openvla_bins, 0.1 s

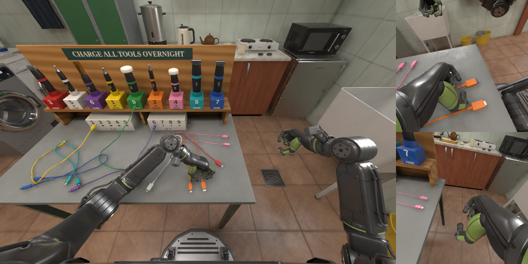R 338 59 558, -42 50 76, 28 -73 63, 17, tips 17 25 107, 17 69 107, 6 44 74, -10 40 66, -21 39 60. L 19 212 571, 12 93 34, -98 17 -12, 16, tips 15 -25 106, 17 -69 107, 6 -44 74, -10 -40 66, -21 -39 60. Base. Head 0 46. Camera 556, 0 -69 -72

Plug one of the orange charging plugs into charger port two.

128 128 128 128 128 128 46 128 128 128 128 128 128 128 128 128 128 128 128 128 128 128 129 131 125 128 128 128 45 128 128 128 128 128 128 128 128 128 128 128 128 128 128 128 128 128 128 128 128
